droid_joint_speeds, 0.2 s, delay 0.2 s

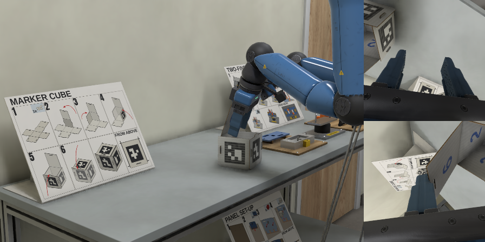R joints -13 -13 118 28 -51 -105, 491 -35 211, 67 53 -52, -56 -9 -82, 0. L joints -17 -15 128 -1 -93 28, 389 124 163, 33 -8 -94, -17 98 -14, 60. Torso joints 831. Base. Camera -357 1412 496, 58 -79 -21, -81 -59 0

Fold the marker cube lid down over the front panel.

[-0.04, -0.27, -0.11, 0.14, 0.35, -0.21, 1.00, -0.01, -0.01, 0.01, 0.00, 0.00, 0.00, 0.37, 0.000, 0.000, 0.000, 0.00]
